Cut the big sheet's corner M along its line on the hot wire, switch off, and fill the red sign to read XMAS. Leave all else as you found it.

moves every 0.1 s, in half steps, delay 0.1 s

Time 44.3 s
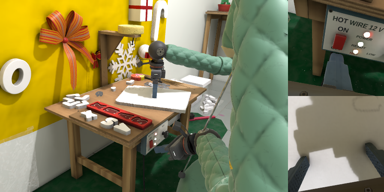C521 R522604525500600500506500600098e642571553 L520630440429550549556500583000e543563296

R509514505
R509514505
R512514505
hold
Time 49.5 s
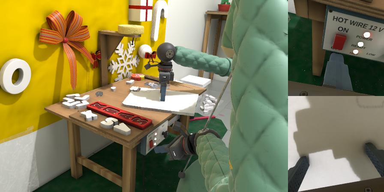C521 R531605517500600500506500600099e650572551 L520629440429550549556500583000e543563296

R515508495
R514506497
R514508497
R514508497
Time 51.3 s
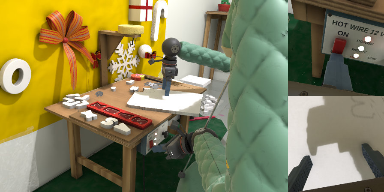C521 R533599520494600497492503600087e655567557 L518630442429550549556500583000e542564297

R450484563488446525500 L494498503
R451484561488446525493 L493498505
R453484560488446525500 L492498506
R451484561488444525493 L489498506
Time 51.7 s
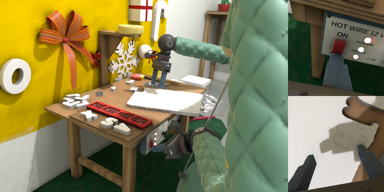C521 R523596533482597483454507589073e655558568 L518630442429551549556500583000e542564297

R454486558488446525500
R453486557487446523493e471482522 L494498503
R447492549485446522500 L508498494500500503500e500500500
R441498538484446518494 L524496486497500506510e507498495
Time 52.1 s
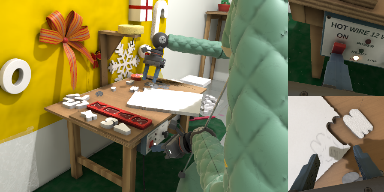C521 R513593546476591466423504564059e651551575 L517630443429551549556500583000e541564297

R440504524482448513500 L532496492488506519509
R443508515482452511500 L533492506477510533517
R458518502488468508500 L529490519471514544500
R477522490493484505500 L525488523468514547518
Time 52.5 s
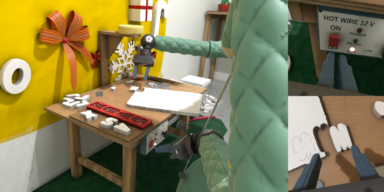C521 R501595552483583446405501531053e635552576 L523629442424545547558514580008e544565298

R491516489 L525490523467514548500
R497504494500498500500 L525488526467514548507e510526536
L525488526467516548500e503524535
L525490529467516548507e503524535
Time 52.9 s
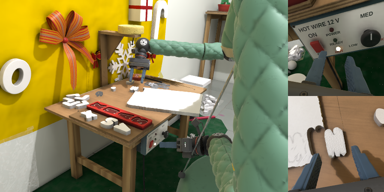C521 R497598550486581443403500524053e630553575 L528627447416530546555551566033e549571305

L524492530467514548500e504522534
L522490532467514548505e501520534
L521492533467514548500e497518533
L521494530469514542500e494516527
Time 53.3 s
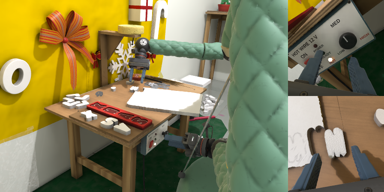C521 R497598550486581443403500523053e630553575 L532625453414512550538581544045e549575312

L516494523477512533500
L512494517483508525500
L506496508491504513500
L503498503497502503503
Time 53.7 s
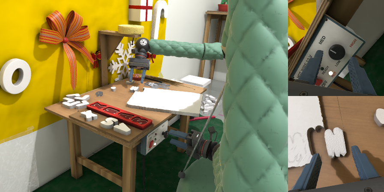C521 R497598550486581443403500523053e630553575 L536624459417501555518595526045e548578316

hold
L499498499500500500500
L499498499
hold
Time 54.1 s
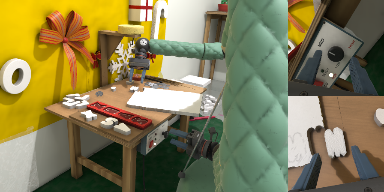C521 R497598550486581443403500523053e630553575 L536624459417500556516596524048e548578317

hold
R498508490 L496498502
R497518483 L490498507
R495522479 L483498512
R495518482 L479498514
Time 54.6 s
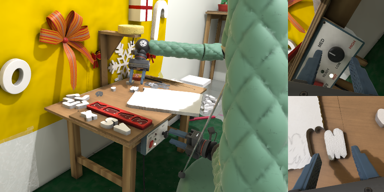C521 R497600549486581443403500523053e630554574 L535624460417500556516596524048e548578317

R497516486 L481498512
R498514487500500500480 L485498511500500500478
L492498506
hold
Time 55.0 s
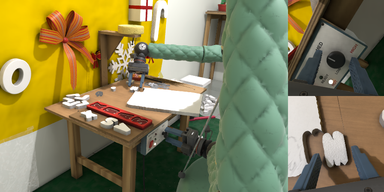C521 R496604546486581443403500523053e629556572 L532624462417500556516596524043e547579319

L499498499
R501494499 L499498499504500498500
R507478501 L499498499518500489493
R520460502501506501496 L499498499534500477504e487500505
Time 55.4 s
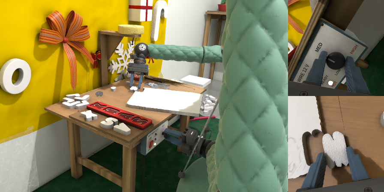C521 R496604546486581443403500523036e629556572 L531624463417500556517595525032e547579319

R548454495501522501500 L499498499550500467500
R570462480500540500500 L499498499559500459500
R569472463499552499500 L500500500566500455500e487502505
R552478444500556500500 L500500500573500450500
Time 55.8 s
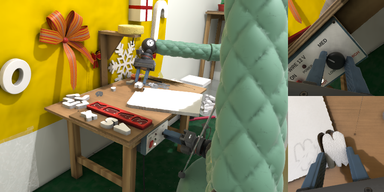C521 R505597545478581446407500537036e642554573 L531624463417500556535578552032e545579319

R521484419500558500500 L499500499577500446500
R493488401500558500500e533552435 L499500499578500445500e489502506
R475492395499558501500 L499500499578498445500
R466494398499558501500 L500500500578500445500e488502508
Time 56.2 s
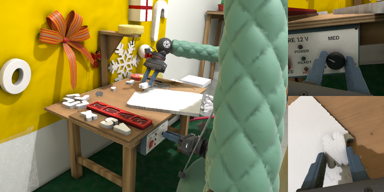C521 R510594529458581459430500571036e657559565 L531624462417500556555524580032e542579320

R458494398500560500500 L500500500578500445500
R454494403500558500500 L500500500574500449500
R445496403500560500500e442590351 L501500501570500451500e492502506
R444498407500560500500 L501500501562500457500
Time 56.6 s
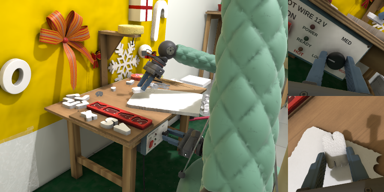C521 R502593509445581479465500594032e653576543 L531624462417500556551459575032e541579320

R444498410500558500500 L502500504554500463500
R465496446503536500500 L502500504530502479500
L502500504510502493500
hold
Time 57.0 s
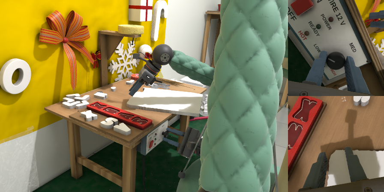C521 R492593492441581500500500600032e641589514 L531624462417500556537425555032e540579321

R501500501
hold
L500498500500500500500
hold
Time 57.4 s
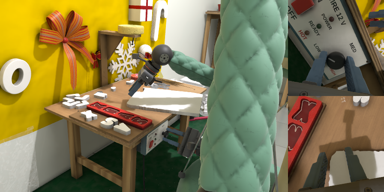C521 R492593492441581501501500600032e641589514 L531624462417500556537424554032e540579321

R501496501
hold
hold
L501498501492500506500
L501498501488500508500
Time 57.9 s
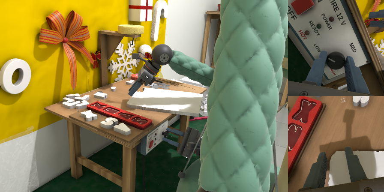C521 R492593493441581501501500600032e641589514 L531624462417500556537424554032e540579321

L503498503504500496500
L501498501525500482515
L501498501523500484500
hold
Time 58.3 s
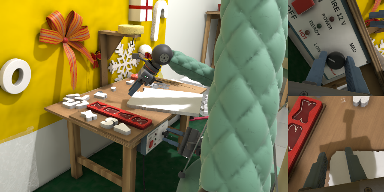C521 R492593493441581501501500600032e641589514 L531624462417500556535422551032e540579321

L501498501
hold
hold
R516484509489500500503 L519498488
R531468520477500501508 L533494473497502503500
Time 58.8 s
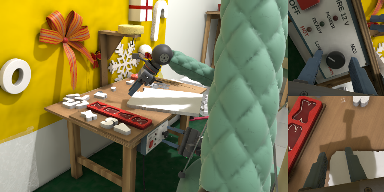C521 R492593493441581501501500600032e641589514 L531624462417500556532418548047e540579321

R545452534465500500500 L531482455483506512500e493478461
R553442540455500499503 L513468444468510522503e472464444
R557438544449500499500 L500454438459512530500e460452431
R554438542449500499500 L496444442453514533500e456446430
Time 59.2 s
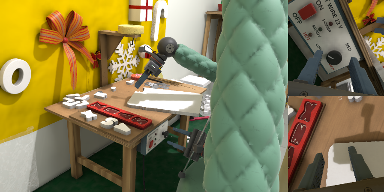C521 R500584499442579483501522598043e648587519 L536621455419500559540427555050e539575313

R550442538450500501500 L491428456452514532500
R547444538450500501504 L486412471452516532503
R545448536449500499500 L481398485450516530500
R544448538449498499500e528492502 L474388498450516527500e450450459
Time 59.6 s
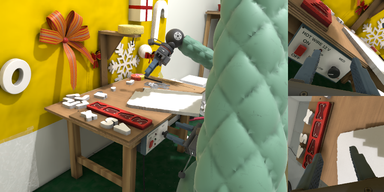C521 R510573507442569456501555584047e657584523 L534607445425505566559459570053e530563299

R542448537450498501500e524496495 L456398522456510522500e454472488
R542448537450500501504e521498492 L437418545461504513503e462498514
R542448537452500499500e518498489 L423446565472496501500e476528543
R541448538452500499500 L414466578480490492500e480548569
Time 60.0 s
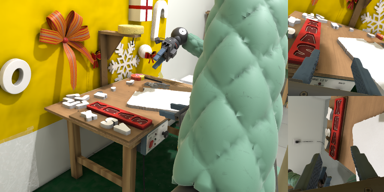C521 R519562515443549434501581559051e663583523 L525587449429517569568493573056e521557295

R534458528462498500500 L411482584485486489500e484558586
R525470520472498501500 L408488584487484488500e481558594
R513482509484500499500 L408488584488484486500e479556603
L413488583487486485503e474552607
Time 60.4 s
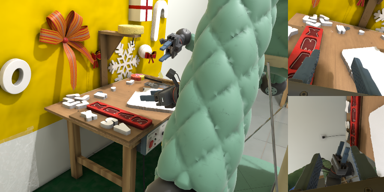C521 R526554522443529423502594534051e666583521 L507583465425530559561497579056e517568311

R501496499500500500500 L415492583487486485500e473548611
L414500587488486486500e473542617
L421512585490486488500e478536616
L426520586490486488500e482532617
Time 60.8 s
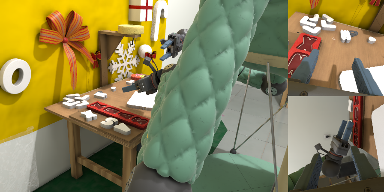C521 R527553522443527422502595532051e666583520 L488582483423543548553499585059e512577334

L430532588491488486500e486526612
L437538583492488488500e490520605
L441542579494490489500e491516598
L443542573495490490500e492512591
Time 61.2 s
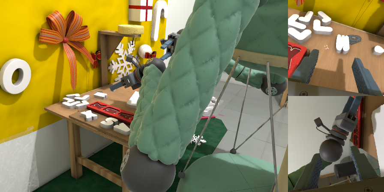C521 R527553522443528422502595532051e666583520 L473588501424552538545500589059e509583357

L454540550497494492500e494506560
L471534525e495500528
L486520506e496498507
hold
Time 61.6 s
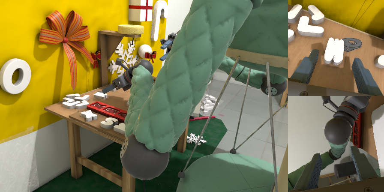C521 R527553522443527422502595532051e666583520 L464597512425557533541500591059e507584370

L500498497
hold
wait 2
L489508503500500500497
L478520507500500500496
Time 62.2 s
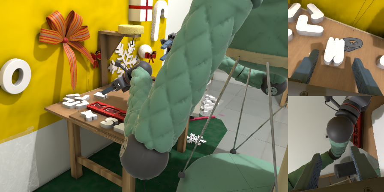C521 R527553522443527422502595532051e666583520 L463598512425557533541500591059e507584369

L473522508
L478518507
L483512506
L487510505500500500479e489496506
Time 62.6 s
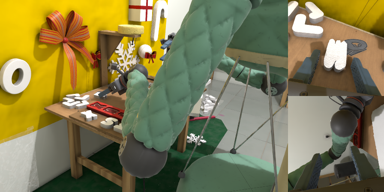C521 R527553522443528422502595532051e666583520 L458602514425557533541500591055e506584371

L492506503
hold
hold
L501498499
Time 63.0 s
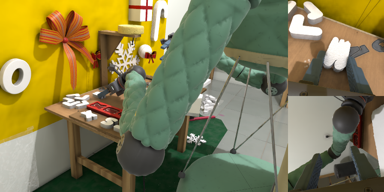C521 R527553522443528422502595532051e666583520 L457604514425557533541501591038e505583371

L504478496
L505456494500502503500
L508436494499512516500e475488483
L507432495497524533500e456478468
